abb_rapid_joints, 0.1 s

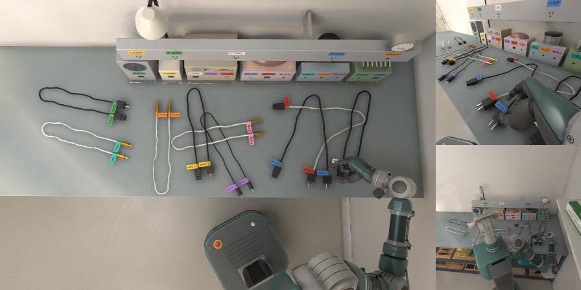R joints -45 28 58 105 99 -76 -22, 227 -436 908, 9 60 -80, 99 -14 1, 18, tips 15 24 125, 15 69 126, 6 43 74, -10 40 66, -21 39 60. Torso joints 759. Base. Camera 386 -26 2125, 12 -7 -99, -49 -87 0
MoveAbsJ [-45.1,27.7,58.2,104.9,98.8,-75.7,-21.7], vmax, fine, tool0;
g_MoveTo 17.6;
Set_thumb [15.2,23.7,124.7];
Set_index [15.2,69.2,125.8];
Set_middle [6.3,43.5,74.0];
Set_ring [-9.6,40.4,65.9];
Set_little [-21.2,39.3,59.6];
Set_torso [758.8];
Set_base [0.0,0.0,0.0];

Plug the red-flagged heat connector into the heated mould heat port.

MoveAbsJ [-46.3,22.3,59.8,109.7,95.4,-70.3,-15.2], vmax, fine, tool0;
g_MoveTo 17.8;
Set_thumb [15.3,23.7,124.7];
Set_index [15.0,69.4,125.7];
Set_middle [6.1,43.4,73.3];
Set_ring [-9.6,40.0,65.6];
Set_little [-21.2,39.3,59.4];
Set_base [-0.1,-0.1,0.0];
